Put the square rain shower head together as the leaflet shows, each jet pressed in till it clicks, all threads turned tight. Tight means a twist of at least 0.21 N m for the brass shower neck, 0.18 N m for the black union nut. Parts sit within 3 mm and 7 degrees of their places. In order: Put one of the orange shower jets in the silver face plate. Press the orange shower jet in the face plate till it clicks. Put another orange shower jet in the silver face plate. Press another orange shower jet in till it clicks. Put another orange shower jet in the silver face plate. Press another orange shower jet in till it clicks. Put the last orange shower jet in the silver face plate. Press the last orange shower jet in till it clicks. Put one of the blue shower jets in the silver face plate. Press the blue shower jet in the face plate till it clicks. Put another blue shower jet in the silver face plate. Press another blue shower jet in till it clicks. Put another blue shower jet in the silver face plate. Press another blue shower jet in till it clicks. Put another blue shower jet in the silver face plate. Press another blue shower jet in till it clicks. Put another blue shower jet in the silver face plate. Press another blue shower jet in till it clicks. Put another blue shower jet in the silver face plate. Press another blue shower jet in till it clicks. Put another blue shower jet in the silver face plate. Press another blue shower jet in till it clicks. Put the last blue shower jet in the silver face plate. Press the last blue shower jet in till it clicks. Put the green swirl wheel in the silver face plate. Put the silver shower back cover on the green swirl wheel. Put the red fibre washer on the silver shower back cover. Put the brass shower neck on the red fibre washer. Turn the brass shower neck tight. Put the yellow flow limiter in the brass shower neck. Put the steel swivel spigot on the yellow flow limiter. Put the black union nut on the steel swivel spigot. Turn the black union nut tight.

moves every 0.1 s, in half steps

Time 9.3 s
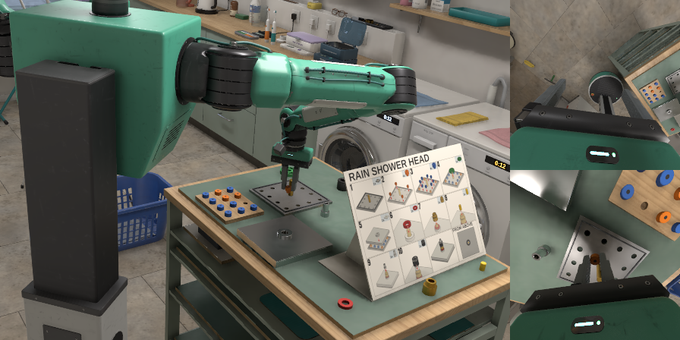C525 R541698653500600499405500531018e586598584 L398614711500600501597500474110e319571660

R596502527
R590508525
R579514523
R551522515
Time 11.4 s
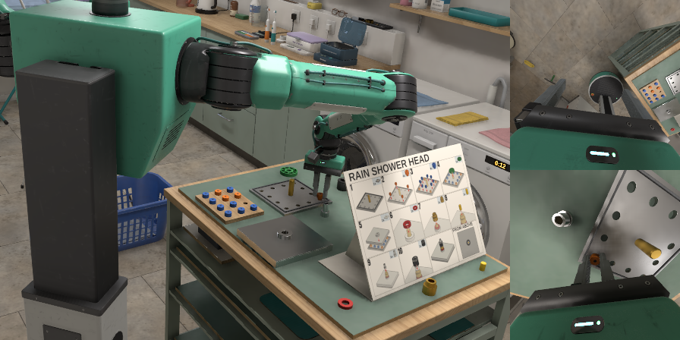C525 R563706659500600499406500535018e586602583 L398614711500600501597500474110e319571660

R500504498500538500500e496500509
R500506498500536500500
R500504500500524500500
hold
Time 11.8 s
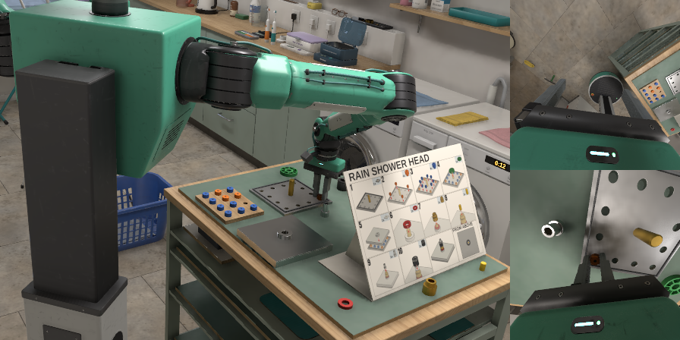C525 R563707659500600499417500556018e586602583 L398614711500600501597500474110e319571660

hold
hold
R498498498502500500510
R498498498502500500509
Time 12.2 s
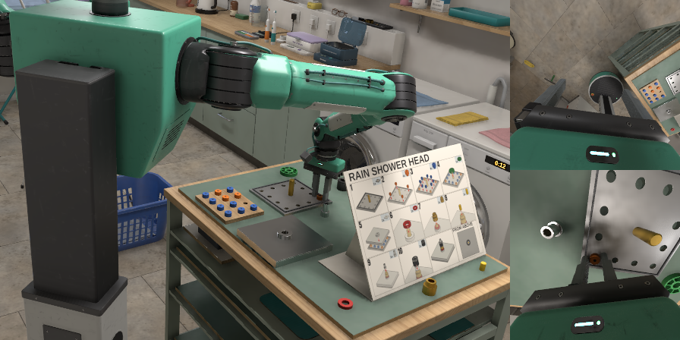C525 R563707659500600500417500556028e586602583 L398614711500600501597500474110e319571660

hold
hold
R500490498
R499478496
R500476498
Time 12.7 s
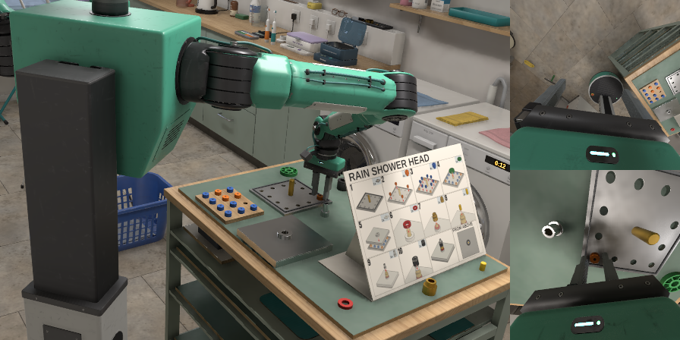C525 R563705659500600500417500556027e586601582 L398614711500600501597500474110e319571660

R500488498
R498500498
R500502498498500500482
hold
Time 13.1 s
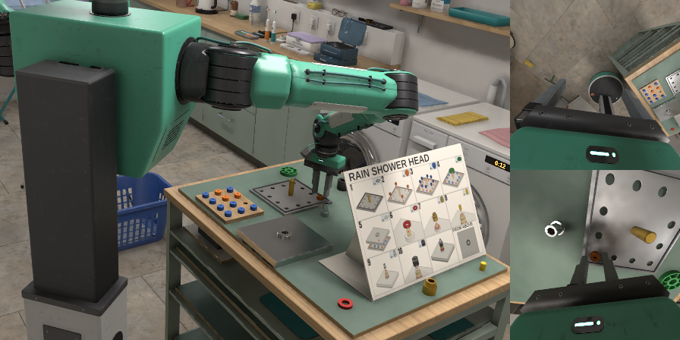C525 R563704659500600500417500556019e586601582 L398614711500600501597500474110e319571660

hold
R498498498
R498500498
R498508498
R500518498
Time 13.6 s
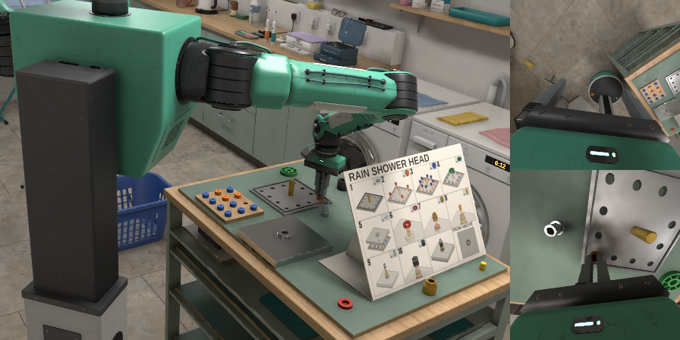C525 R563705659499600499417500556009e586601583 L398614711500600501597500474110e319571660

R500520498
R499526496
R501528496
hold
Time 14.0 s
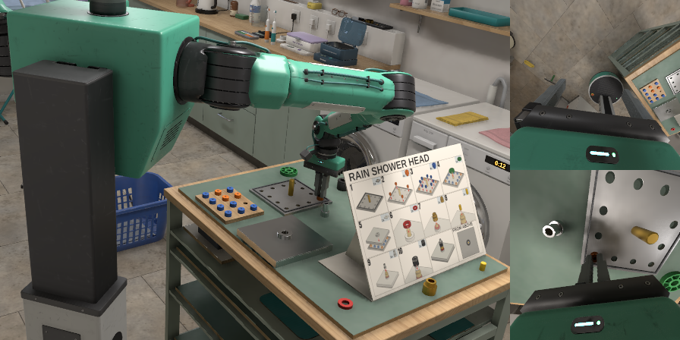C525 R563706659500600500418500557009e586602583 L397614710500600501597500474110e319571660

hold
hold
R499502496
R497476495
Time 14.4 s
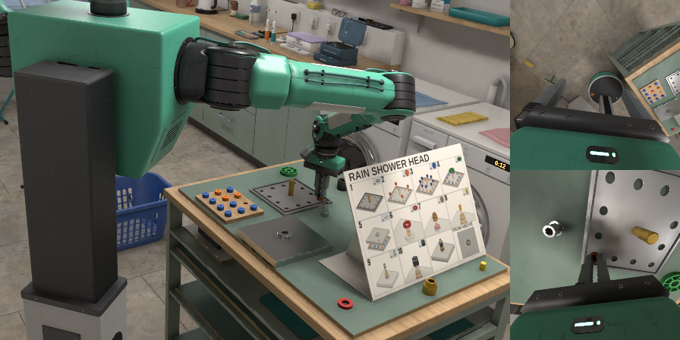C525 R563705659500600499417500556009e586602583 L397614711500600501597500474110e320572660

R481450490
R459432483502498500500
R427442469
R407460468500498500522e498486509
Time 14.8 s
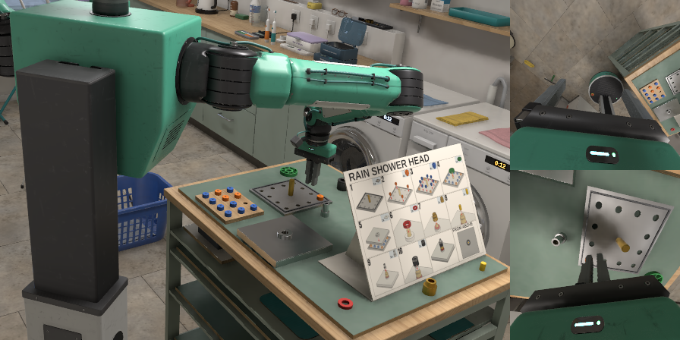C525 R553694655500600500417500556009e588597579 L398614710500600501597500474110e319571660

R394482477e489494531
R391496488e480504548
R390506492e474512557
R388508493500498500500
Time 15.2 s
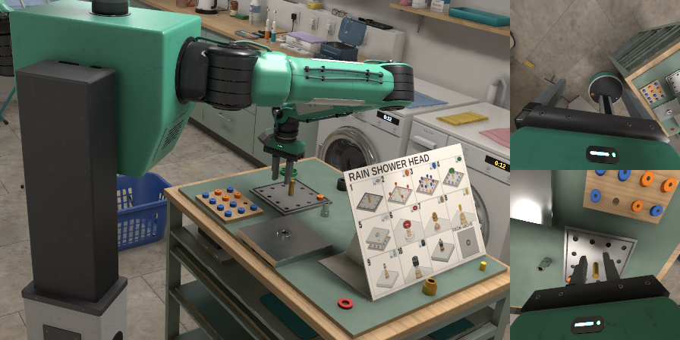C525 R530693653500600500417500555031e585597587 L398614711500600501597500474110e319571660

R387510491
R389510490
R397514490
R408520490500498500500
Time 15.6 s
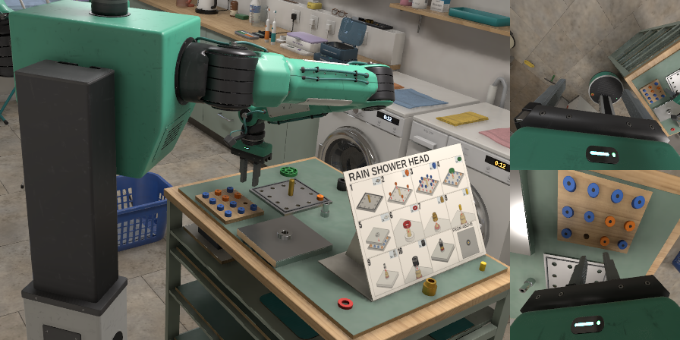C525 R507696652500600500416500554031e577602600 L397614711500600501597500474110e319571660

R441530495
R477534497
R497524497e492508508
hold
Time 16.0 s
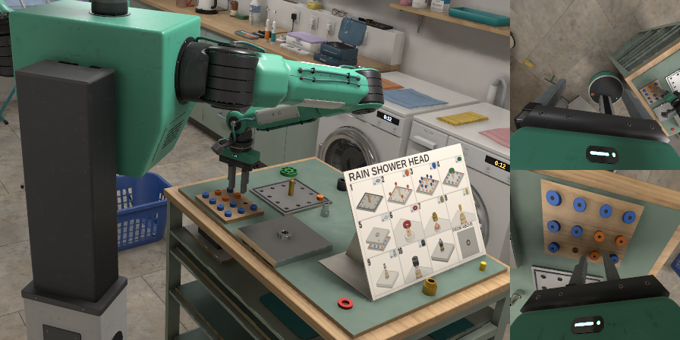C525 R502702651500600500416500554031e572607606 L398614711500600501597500474110e319571660

hold
hold
hold
hold
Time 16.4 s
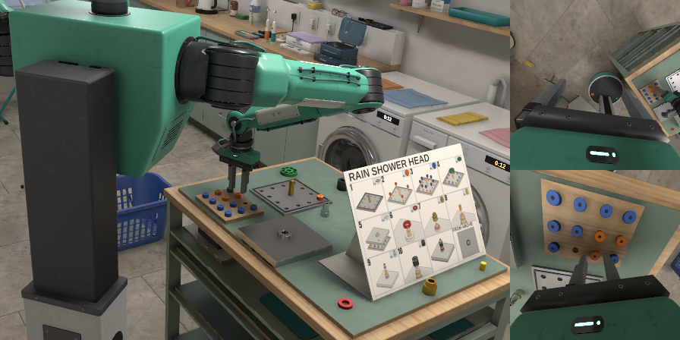C525 R502702651500600500416500554031e572606606 L397614711500600501597500474110e319571660

R502500498
R503500497
hold
hold
hold
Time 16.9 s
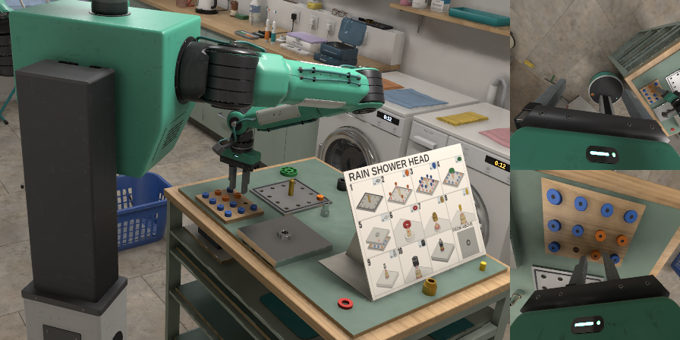C525 R502702651500600500416500554031e572606606 L397614711500600501597500474110e319571660

R500514498
R500526498
R500522498
R500508498
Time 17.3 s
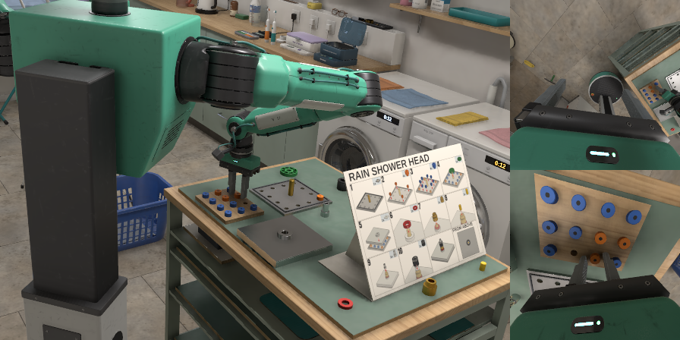C525 R502706652500600500416500554031e571608606 L397614711500600501597500474110e319571660

R500502498
hold
R502498498500500500469
hold
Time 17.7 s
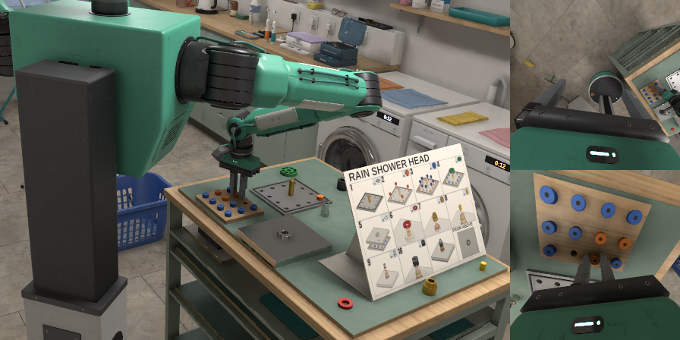C525 R502707651500600500416500554018e571609606 L397614711500600501597500474110e319571660

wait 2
R500496498
R500484498
R502470500
R517458511
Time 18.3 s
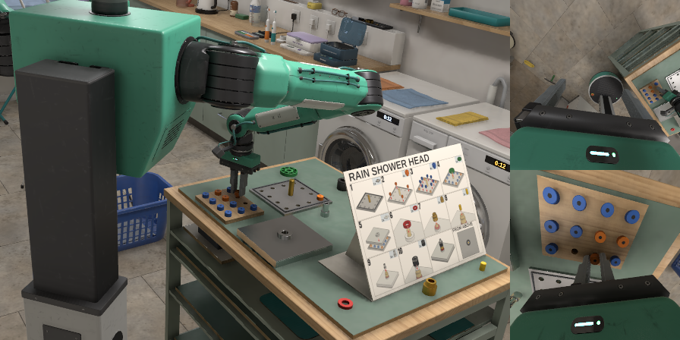C525 R502704652500600500416500554018e572607606 L397614711500600501597500474110e319571660

R537454527
R562470546
R582490562
R591502568
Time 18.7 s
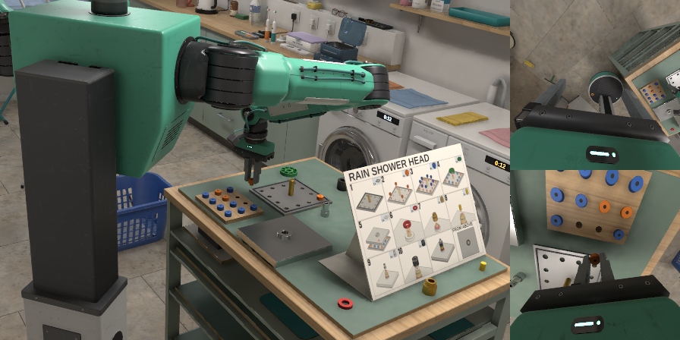C525 R514698661500600499416500554018e575603603 L397614711500600501597500474110e319571660

R594502571
R592502569
R589502568
R584504565e486502520
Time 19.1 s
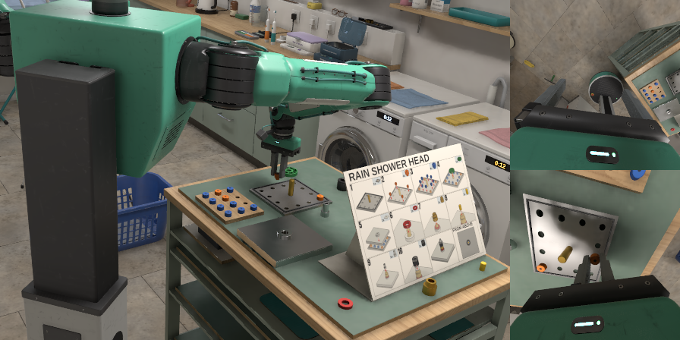C525 R534699676500600499416500554018e575603603 L398614711500600501597500474110e319571660

R577510560
R552522539
R524532517
R507522503
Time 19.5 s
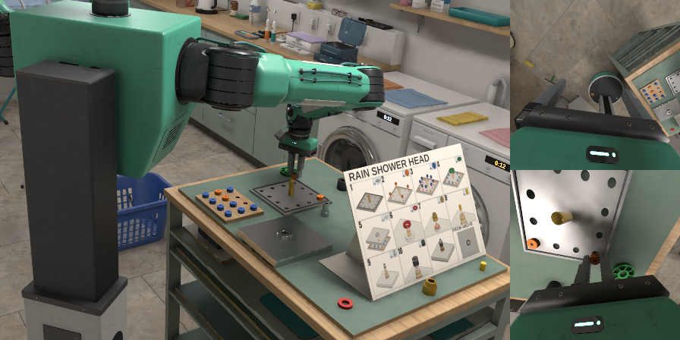C525 R545703685500600499416501554018e572605606 L398614711500600501597500474110e319571660

hold
R500498498
hold
hold
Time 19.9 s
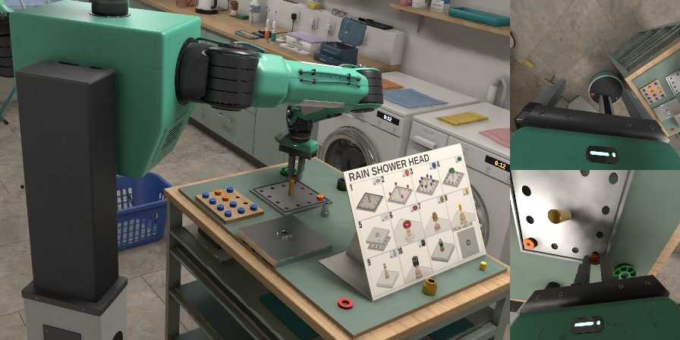C525 R546704685500600500416501554018e572606606 L397614711500600501597500474110e319571660

R500504498
R499508496500504500500
R499508496500516500500
R499506496502530500500
